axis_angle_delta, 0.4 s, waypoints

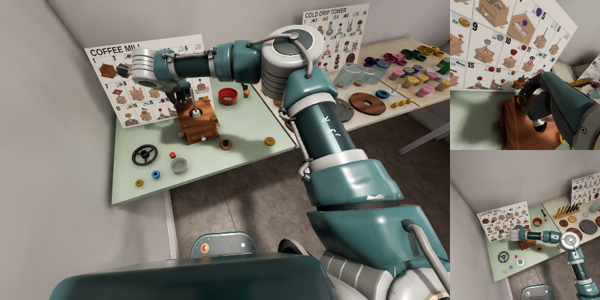R 605 140 118, 0 0 -100, 95 -30 0, 11, tips 7 34 123, 25 61 125, 7 58 124, -10 41 58, -21 40 53. Base. Camera 123 -6 514, 54 -4 -84, -7 -100 0

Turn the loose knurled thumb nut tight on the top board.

position: 0.1 0.1 0.2; rotation: 0.02 0.02 -1.00 7.7; gripper: 0.0; thumb: 1.8 3.2 -1.5; index: -0.3 -1.5 -0.6; middle: -0.2 -1.3 -0.7; ring: 0.0 0.1 -0.1; little: 0.0 0.1 -0.1
base: 0.0 0.0 0.0
